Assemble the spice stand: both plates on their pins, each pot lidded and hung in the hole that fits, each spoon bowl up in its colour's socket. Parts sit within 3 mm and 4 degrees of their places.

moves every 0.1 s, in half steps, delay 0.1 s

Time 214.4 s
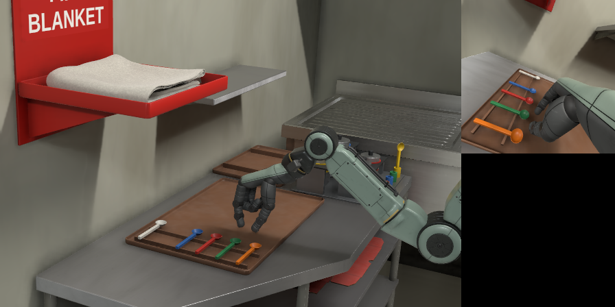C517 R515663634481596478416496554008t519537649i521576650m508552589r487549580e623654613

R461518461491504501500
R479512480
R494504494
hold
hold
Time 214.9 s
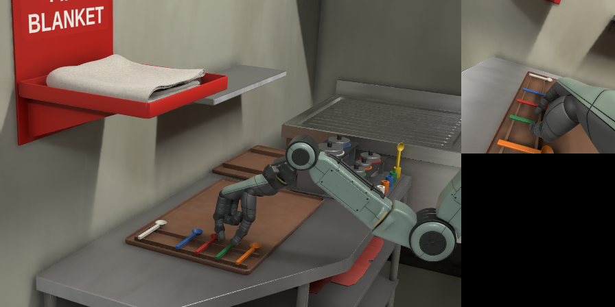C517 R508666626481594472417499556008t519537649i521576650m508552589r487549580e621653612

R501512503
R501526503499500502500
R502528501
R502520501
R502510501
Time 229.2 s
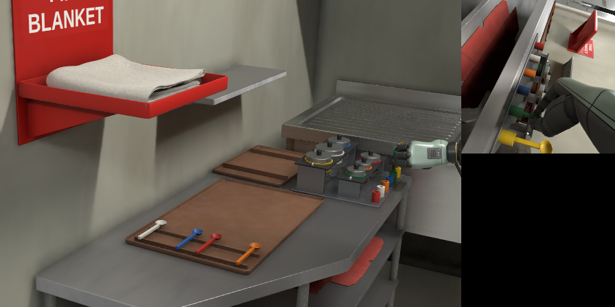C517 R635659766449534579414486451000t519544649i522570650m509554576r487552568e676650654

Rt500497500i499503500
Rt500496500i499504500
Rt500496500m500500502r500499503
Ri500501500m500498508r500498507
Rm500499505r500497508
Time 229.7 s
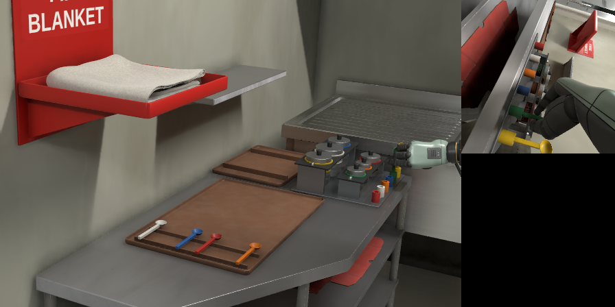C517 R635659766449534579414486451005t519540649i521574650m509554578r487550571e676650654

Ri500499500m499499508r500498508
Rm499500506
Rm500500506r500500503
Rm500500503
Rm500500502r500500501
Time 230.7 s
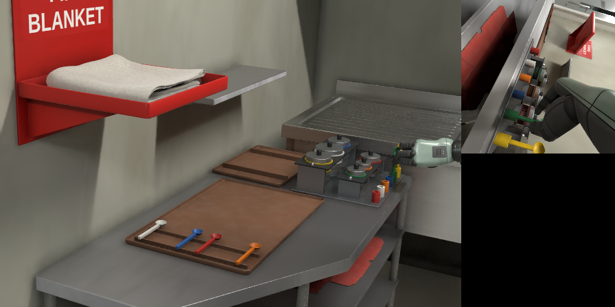C517 R636653759450535579414485452008t519537649i521575650m508553589r487548579e676653649

R438456448482508498500
R421486440477510500500
R416502436476510502500
R416504436477512500500
R418506437477512500500
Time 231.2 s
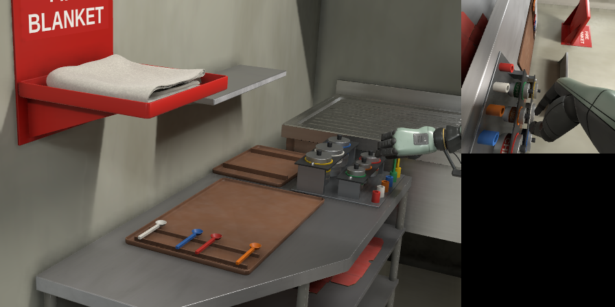C517 R616649743458552575409478465008t519537649i521576650m508553589r487548579e667659637

R419506435476510502500
R419506435474510501500
R418504437475510500500
R418504437477510500500
R418506437477510500500
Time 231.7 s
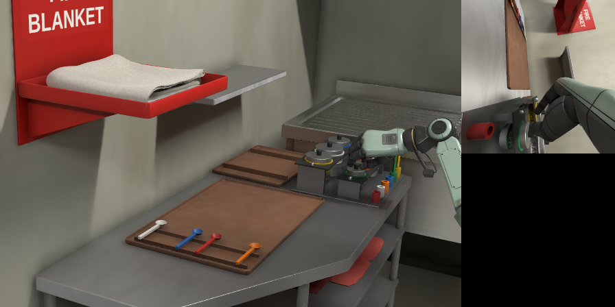C517 R593651725467569564406472482008t519537649i521576650m508553589r487548579e661661626

R418506437474510501500
R418506437474510501500
R418506437475512500500
R418506437475512500500
R418506437476510502500
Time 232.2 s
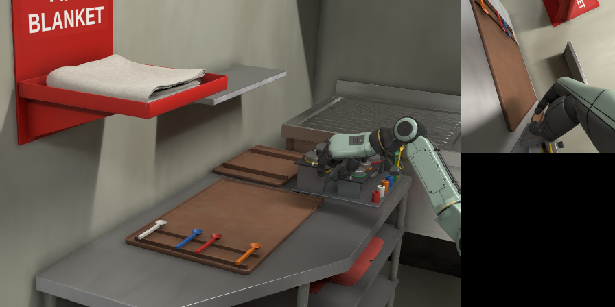C517 R571654706474583549405470500008t519537649i521576650m508553589r487548579e653661623

R418506439476510502500
R420506440475510500500
R420506440475510500500
R420506438474512501500
R418506437474512501500
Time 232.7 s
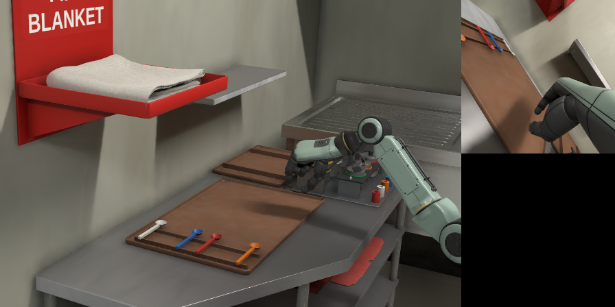C517 R548656688479593530406473518008t519537649i521576650m508553589r487548579e643659623

R418508439477510500500
R420508440477510500500
R420506440474512501500
R420506440474512501500
R422508438477510500500
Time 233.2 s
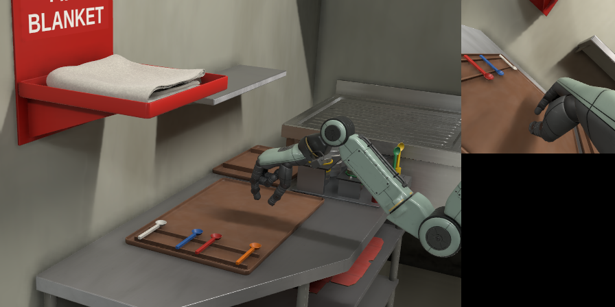C517 R525659670482598509409480535008t519537649i521576650m508553589r487548579e628654623

R422508438477510500500
R420508440474512501500
R420508440474512501500
R420508438476510502500
R420508440476512502500
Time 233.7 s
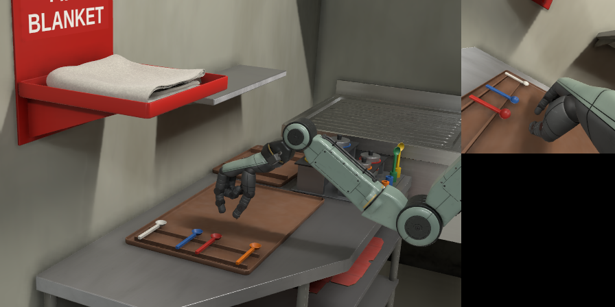C517 R503661652482598487413490548008t519537649i521576650m508553589r487548579e614647622

R421510440477512500500
R426512444478510501500
R441516456484506503500
R462518470492504504500
R482512485497502501500
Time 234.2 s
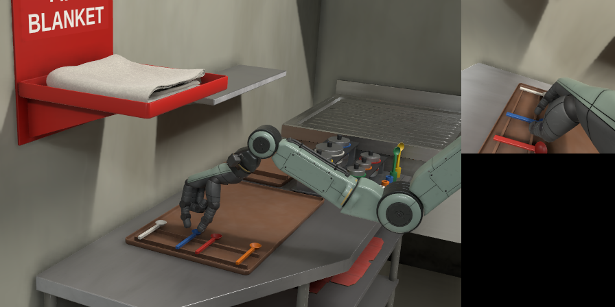C517 R485666638481594472417500556008t519537649i521576650m508553589r487548579e602640619

hold
hold
hold
hold
hold
R500514500499500502500
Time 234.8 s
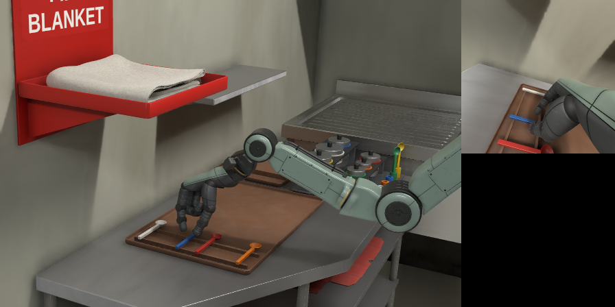C517 R484666637481594472417500556008t519537649i521576650m508553589r487548579e602639619

R499526502
R501526503
R500518500
R501510498
hold
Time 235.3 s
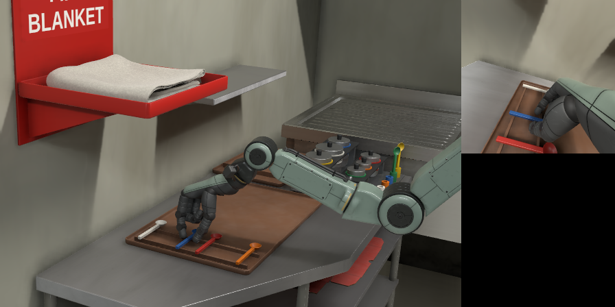C517 R484672637480594472417499556008t519537649i521576650m508553589r487548579e604641618

R500500500
hold
Rt500503500i500498500
Rt500506500i500495500
Rt500506500
Rt500506500i500495500
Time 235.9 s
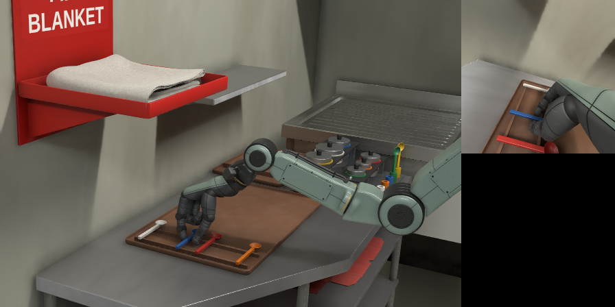C517 R484672637480594472417499556003t519540649i521573650m508553589r487548579e604641618

Rt500505500i500495500
Rt500505500i501495500
Rt500501500i500497500
Rt501504498i501495498m500500499r500500499
Rt501508497i501492497m500500496r500500496
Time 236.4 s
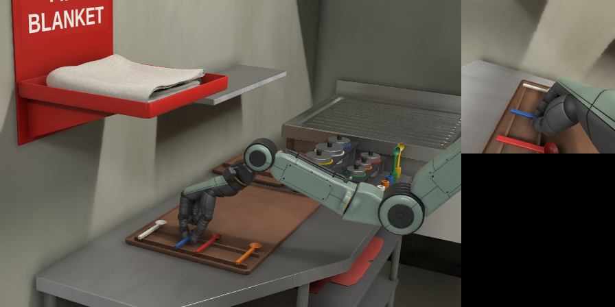C517 R484672637480594472417499556000t519544649i521569651m508553589r487548579e604641618

Rt501509497
Rm500500496r500500496
Rm500500496r500500497
Ri501492498m500500496r500500497
R500486500m500500496r500501497
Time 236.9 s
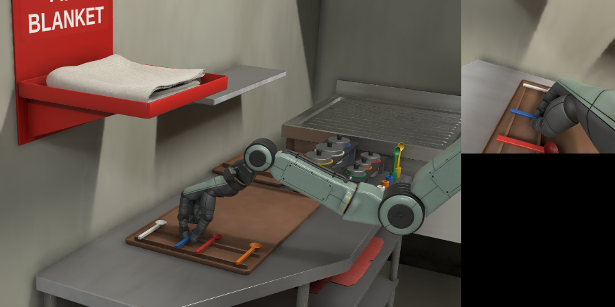C517 R484672637480594472417499556000t519545649i522568650m508553583r487548574e604641618

R500470500m500500496r500501497
R500462500
R500464500m500500497r500501497
R500478500m500501497r500501497
hold
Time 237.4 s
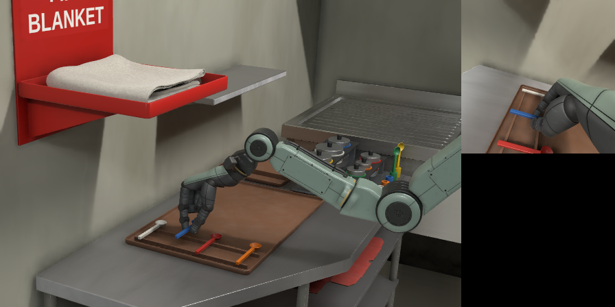C517 R484664637480594472417499556000t519545649i522567651m508553578r487550570e602639619

Rm500501498r500502498
hold
R504496499
R518480491502498501500
R536462483506496500500
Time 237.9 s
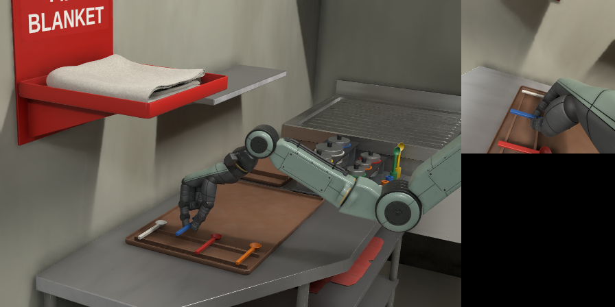C517 R486662637480594472417498556000t519545649i522567651m508554576r487552567e603640618

R555444477509494499500
R569432480513492498500
R578440500516490497500
R584456526518490498500
R582474550518488496500
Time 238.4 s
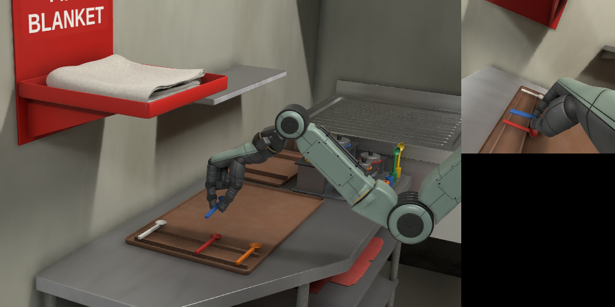C517 R505647636481597484413491549000t519545649i522567651m508554576r487552567e611646616

R578490568518488496500
R576498574518488496500
R576498574520488497500
R575496575520488497500
R577498576520488497500
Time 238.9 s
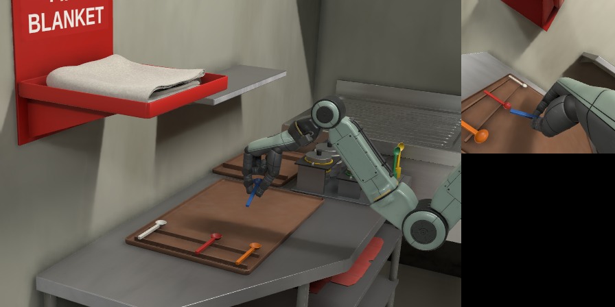C517 R526645656484599501408484537000t519545649i522567651m508554576r487552567e622652623

R577498576520488498500
R576498574518488498500
R574498573518490498500
R576498574520490497500
R576498574520490497500
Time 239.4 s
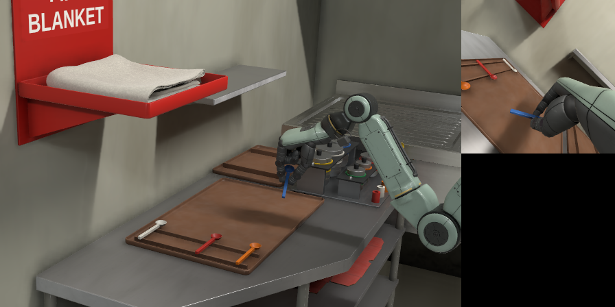C517 R548644678484597517405480523000t519545649i522567651m508554576r487552567e634655628

R576498574520490498500
R576498574520488498500
R576498574520488498500
R574498573520490498500
R574500573518490496500
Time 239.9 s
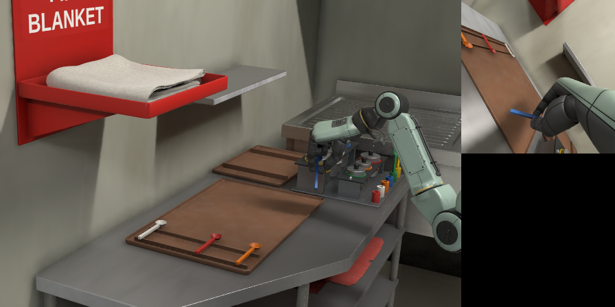C517 R569643699481592534403477508000t519545649i522567651m508554576r487552567e645657633

R576500574518490496500
R576498574520490498500
R576498574520490498500
R576500574520490498500
R576500574520490498500
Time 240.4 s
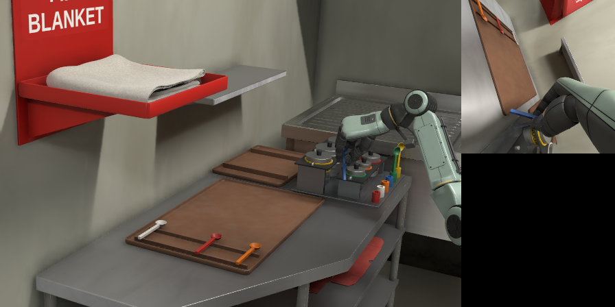C517 R590643721478585548403478493000t519545649i522567651m508554576r487552567e654656640

R576500574520490498500
R576498574520490498500
R576498574520490497500
R576500574520490497500
R576502574518490498500
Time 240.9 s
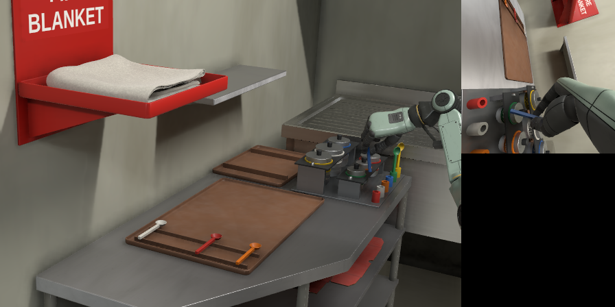C517 R611642742473574561404482479000t519545649i522567651m508554576r487552567e663653649

R575514571515490499500
R570526567515492499500
R552532550511496498500
R533532533
R514518514503500499500
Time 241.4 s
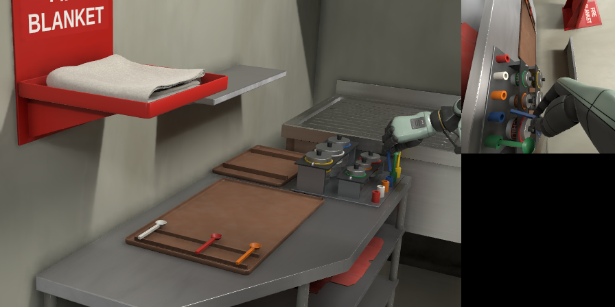C517 R627649758469568567405486471000t519545649i522567651m508554576r487552567e670649656

R503506503
hold
hold
R500508500
R499516502499502502500
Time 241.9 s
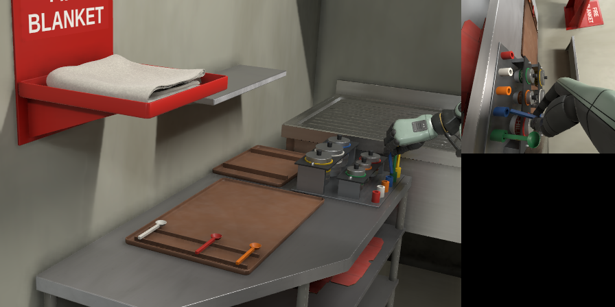C517 R628650759469567567405486471000t519545649i522567651m508554576r487552567e670649655

R499512504
R498506506
R496504505
R499504504
R499502504
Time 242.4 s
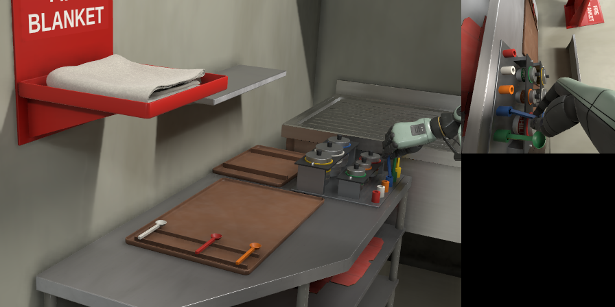C517 R627653760469567567405485471000t519545649i522567651m508554576r487552567e670649655

R499502504502500501500
R500502500504498501500
R501504496504498501500
R504502495506498502500
R505502493509496505500
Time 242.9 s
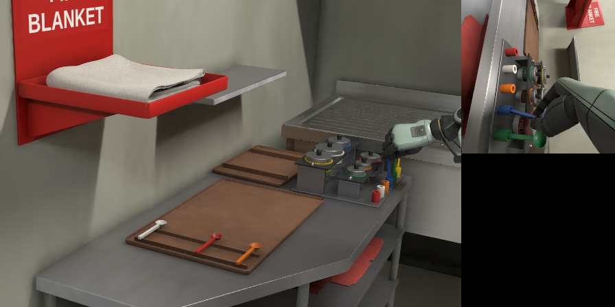C517 R627653760468565569406485470000t519545649i522567651m508554576r487552567e670650654

R504506489513494507500
R505508487516492508500
R507506487519490511500
R507508487519488511500
R506510489520488509500
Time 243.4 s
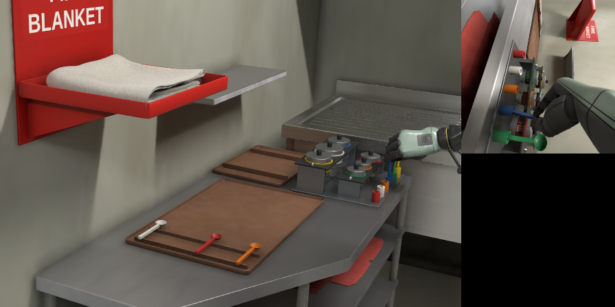C517 R628654757456550575410483459000t519545649i522567651m508554576r487552567e672653648

R508512490521490507500
R507516487519492507500
R504516489517494506500
R502516494511496504500
R501516498
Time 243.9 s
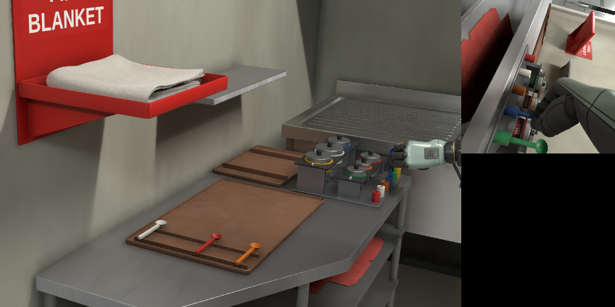C517 R629657754448534579414485450000t519545649i522567651m508554576r487552567e673656643

R500514500
R500508500498502499500
R500504500
hold
hold
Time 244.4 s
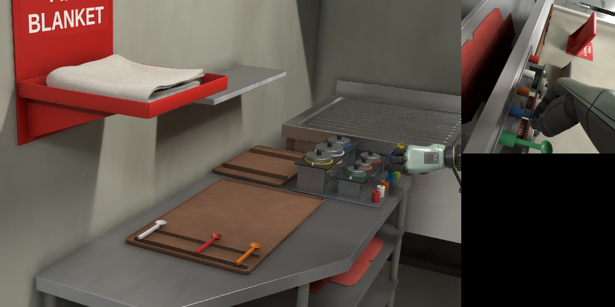C517 R629660754449534579414485451000t519545649i522567651m508554576r487552567e673656643

Rt502506499i501494498
Rt500502499i500498499
Rt500499500i500501500
hold
Rt500499500i500501500
Ri500501500
Rt500497500i499503500
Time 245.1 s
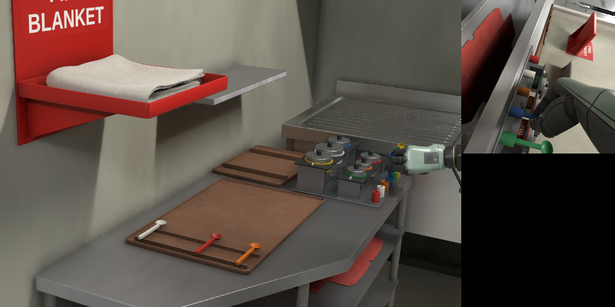C517 R629660754449535579414485451000t519543649i522569651m508554576r487552567e673656643

Rt500495500i499505500m500498503r500498504
Rt501496500i500504500m500499504r500497507
Rt501498500i500502500m500499509r500497509
Rt501500500m500500506r500498508
Rm500500503
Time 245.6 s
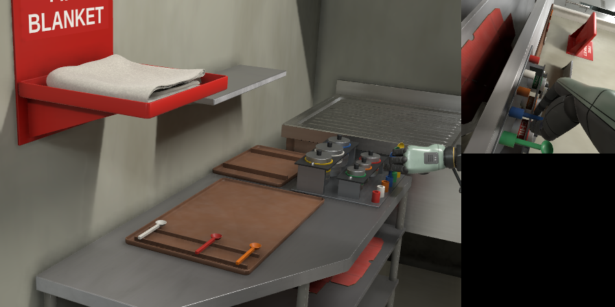C517 R629660754449535579414485451005t519539649i521574651m508553582r487549575e673656643

Rm500500503r500500503
hold
Rr500500501
R501498496t500499500m500500503
R512488479t500497500i499502500
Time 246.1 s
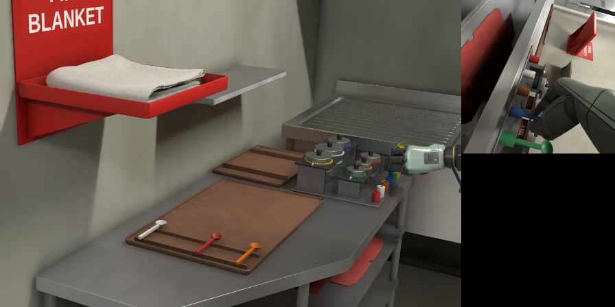C517 R629660754449535579414485451004t519539649i521574651m508552586r487548579e673656642

R517480459m500500503
R489478441489506500500
R454478431478510501500
R433486425475512500500
R427498423473512499500
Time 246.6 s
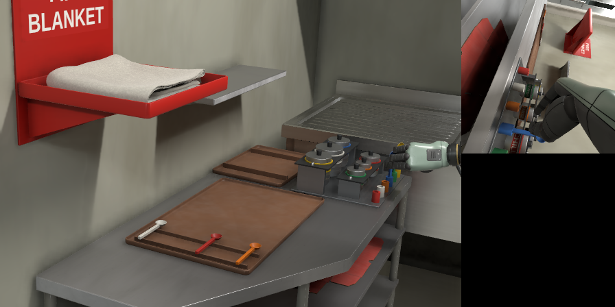C517 R625655740454543577411480458008t519536649i521575651m508552590r487548579e670661629

R428502421470512500500
R428502421470512500500
R427502423472514501500
R428502421470514500500
R428502421470512500500
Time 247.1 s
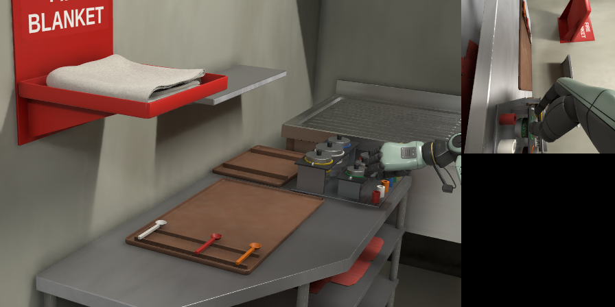C517 R605656717465565568407472478008t519536649i521575651m508552590r487548579e665664613

R429502424471512503500
R429502424470512502500
R427502423470512500500
R427502423470512500500
R430504422470512500500
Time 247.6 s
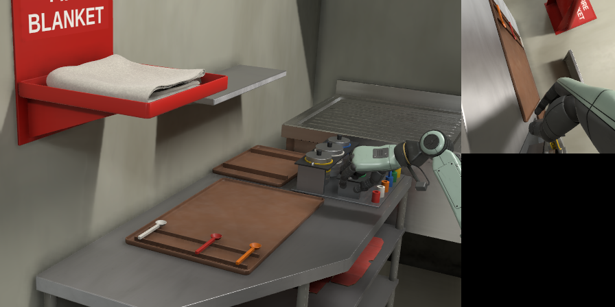C517 R585658695473582551405469499008t519536649i521575651m508552590r487548579e664665607

R429504424470512502500
R429504424470512502500
R429504424470512500500
R427502425470512500500
R429504426468512499500
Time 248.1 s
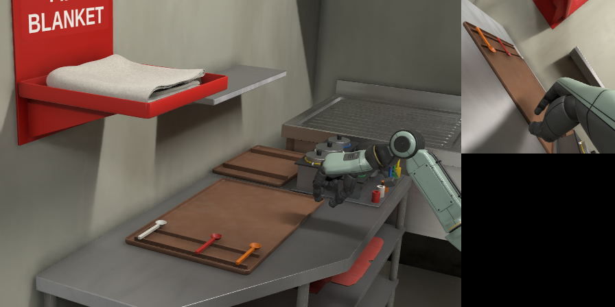C517 R566659672479593529406473520008t519536649i521575651m508552590r487548579e658664609

R429504424468512499500
R429504424470514502500
R431504425470514502500
R431504425470512500500
R429504426470512500500
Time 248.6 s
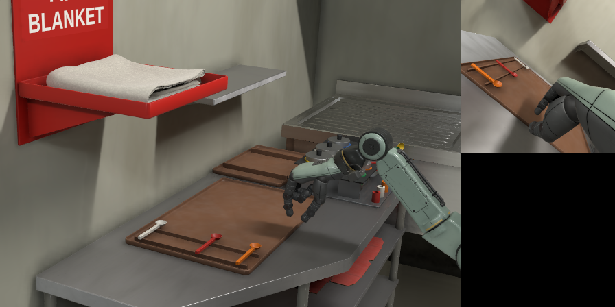C517 R546661650481598503410482539008t519536649i521575651m508552590r487548579e646662611

R429506426470512500500
R431506425470514500500
R431508425470514500500
R434510430474512501500
R449514446482508502500
